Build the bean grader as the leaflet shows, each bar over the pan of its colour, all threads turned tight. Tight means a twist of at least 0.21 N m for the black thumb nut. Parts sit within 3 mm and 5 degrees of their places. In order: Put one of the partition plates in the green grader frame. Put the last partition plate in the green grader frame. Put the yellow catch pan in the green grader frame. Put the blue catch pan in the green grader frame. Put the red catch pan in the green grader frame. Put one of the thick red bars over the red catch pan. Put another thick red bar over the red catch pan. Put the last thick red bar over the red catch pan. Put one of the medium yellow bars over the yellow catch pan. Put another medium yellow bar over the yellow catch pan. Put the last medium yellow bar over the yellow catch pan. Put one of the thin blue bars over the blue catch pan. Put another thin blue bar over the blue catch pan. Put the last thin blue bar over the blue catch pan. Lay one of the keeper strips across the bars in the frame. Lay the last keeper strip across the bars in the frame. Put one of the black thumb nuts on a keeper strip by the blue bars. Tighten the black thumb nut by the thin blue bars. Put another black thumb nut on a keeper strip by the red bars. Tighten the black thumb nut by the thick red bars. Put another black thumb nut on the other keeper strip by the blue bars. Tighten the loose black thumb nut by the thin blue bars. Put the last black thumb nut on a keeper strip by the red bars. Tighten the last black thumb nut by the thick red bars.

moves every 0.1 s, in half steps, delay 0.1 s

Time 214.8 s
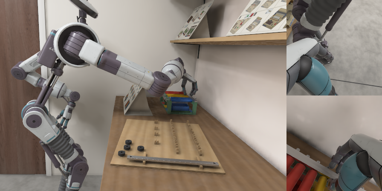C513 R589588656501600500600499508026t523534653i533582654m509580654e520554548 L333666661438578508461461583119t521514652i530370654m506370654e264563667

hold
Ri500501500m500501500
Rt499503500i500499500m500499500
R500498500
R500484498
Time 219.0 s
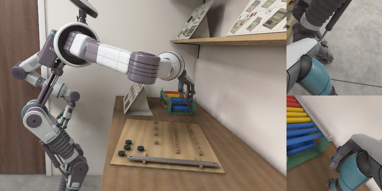C513 R565580573503600501581497559024t521535653i533580654m509580654e492521454 L333666661438578508461461583119t521514652i530370654m506370654e264563666

R469512388502480502500
R469512388500480502500
R469512388500478502500
R469512388500478502500
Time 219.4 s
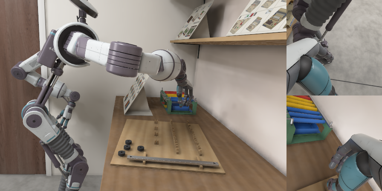C513 R558582551503600501571497571024t521535653i533580654m509580654e474512439 L333666661438578508461461583119t521514652i530370654m506370654e264563666

R469512388500480502500
R469512388500480502500
R469512386500480502500e424462464
R469512386500480502500
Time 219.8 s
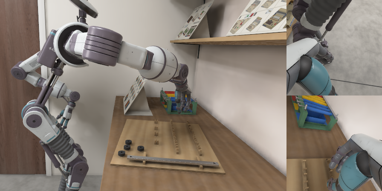C513 R552584527503600501560497580024t521535653i533580654m509580654e457502430 L333666661438578508461461583119t521514652i530370654m506370654e264562666

R469512388502478502500
R469514388500478502500
R469512388500480502500
R469512388500480502500
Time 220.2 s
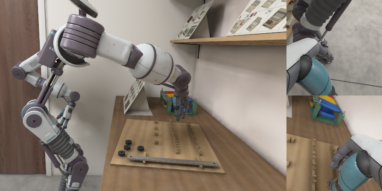C513 R546586507503600502548497587024t521535653i533580654m509580654e446498426 L333666661438578508461461583119t521514652i530370654m506370654e264562666

R469512386500478500500e449496487
R469514386500478500500e453502489
R469512388500480502500e463504492
R469512388500480502500
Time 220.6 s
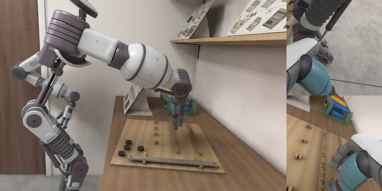C513 R538589481503600503533496594024t521535653i533580654m509580654e433496422 L333666661438578508461461583119t521514652i530370654m506370654e264563666

R471512388498478502500
R469512388498478502500
R469514388498480502500
R469512386500480502500
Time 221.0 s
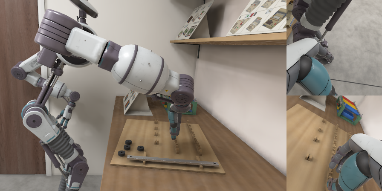C513 R532591458502600503519496598024t521535653i533580654m509580654e428496422 L333666661438578508461461583119t521514652i530370654m506370654e264563667

R470516392500480502500
R477528413498482502500
R484538439498486502500
R492528466
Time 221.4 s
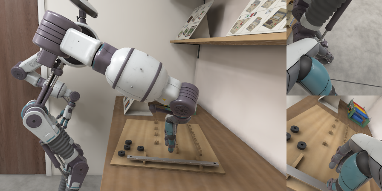C513 R527595441502600504507496600024t521535653i533580654m509580654e428497422 L333666661438578508461461583119t521514652i530370654m506370654e264563667

R497512488
hold
R500500500
R500504500
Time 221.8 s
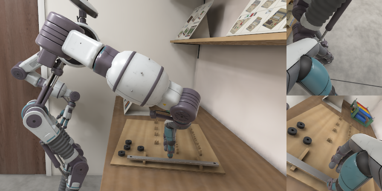C513 R526598439501600504505496600024t521535653i533580654m509580654e430498422 L333666661438578508461461583119t521514652i530370654m506370654e264563667

R500520498498500500500
R498536498
R498540498
R500534500
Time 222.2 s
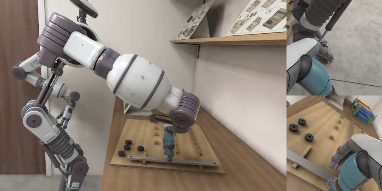C513 R526603438501600503505497600024t521535653i533580654m509580654e432499422 L333666661438578508461461583119t521514652i530370654m506370654e264563667

R500522500
hold
hold
hold
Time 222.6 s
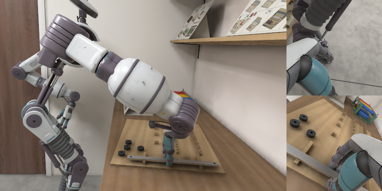C513 R526607438501600503505497600024t521535653i533580654m509580654e433500422 L333666661438578508461461583119t521514652i530370654m506370654e264563667

hold
Rt500501500i500499500m500499500
Rt500505500i500495500m500496500
hold
Rt500505500i500495500m500496500
Rt500501500i500499500m499500500
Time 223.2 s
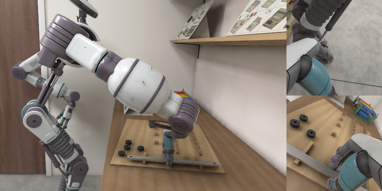C513 R526607438501600503505497600018t521538653i534577655m509577654e433500422 L333666661438578508461461583119t521514652i530370654m506370654e264563667

Rt501511497i499495498m499496498
Rt502522492i498490496m499491495
R500500500t503529489i498486495m499487494
R500496502
R500476506500498500500i498485495m499487495
